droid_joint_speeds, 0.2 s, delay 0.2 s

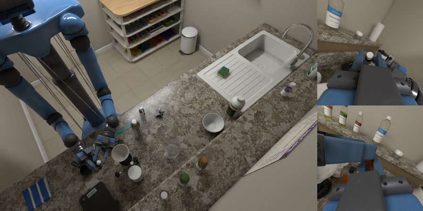R joints -11 17 100 3 -32 -39, 731 -87 273, 97 21 -7, 21 -78 59, 23. L joints -13 25 89 62 -38 -35, 715 -56 308, 69 -72 6, -70 -64 32, 37. Torso joints 761. Base. Camera 1103 79 1215, -43 28 -86, 61 79 -4

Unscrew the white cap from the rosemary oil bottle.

[0.01, 0.01, -0.03, 0.02, 0.01, -0.01, 0.82, 0.21, 0.13, -0.05, 0.27, -0.66, -0.80, 0.64, 0.000, 0.000, 0.000, 0.00]
